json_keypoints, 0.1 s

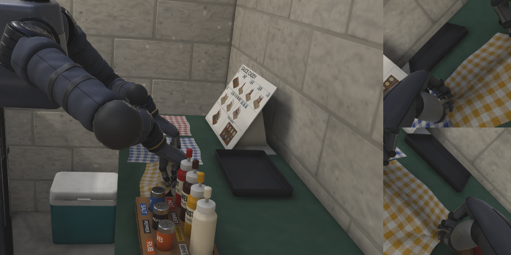R 441 -131 48, 2 0 -100, 98 18 3, 0, tips 16 35 125, 24 47 125, 8 46 125, -10 43 56, -22 42 51. L 435 69 48, 2 -1 -100, -99 17 -2, 0, tips 16 -42 122, 21 -57 125, 4 -58 125, -13 -54 122, -28 -56 109. Base. Camera 300 -1231 605, 15 93 -33, 99 -13 9
{"right": {"points": [438.0, -131.9, 168.0, 431.1, -133.1, 47.8, 450.8, -129.5, 48.3], "thumb": [16.3, 34.8, 124.9], "index": [24.3, 47.4, 124.8], "middle": [7.5, 46.2, 124.7], "ring": [-9.6, 42.5, 56.1], "little": [-21.8, 41.6, 51.1]}, "left": {"points": [432.6, 70.3, 167.6, 425.5, 71.1, 47.3, 445.3, 67.7, 47.8], "thumb": [16.1, -42.4, 122.4], "index": [21.4, -57.0, 124.7], "middle": [3.7, -57.9, 124.8], "ring": [-12.7, -54.0, 121.9], "little": [-28.0, -55.8, 109.3]}, "base": [0.0, 0.0, 0.000]}

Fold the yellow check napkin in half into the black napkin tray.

{"right": {"points": [438.4, -132.2, 175.5, 431.6, -133.5, 55.3, 451.3, -129.9, 55.8], "thumb": [17.2, 57.6, 116.6], "index": [20.7, 38.2, 120.8], "middle": [4.9, 37.7, 119.8], "ring": [-10.1, 42.0, 56.4], "little": [-21.5, 41.6, 51.2]}, "left": {"points": [433.7, 70.8, 175.0, 426.7, 71.6, 54.8, 446.4, 68.2, 55.3], "thumb": [17.0, -55.8, 116.8], "index": [20.7, -48.3, 121.4], "middle": [4.0, -55.1, 123.4], "ring": [-12.7, -54.1, 121.8], "little": [-27.9, -56.3, 109.4]}}
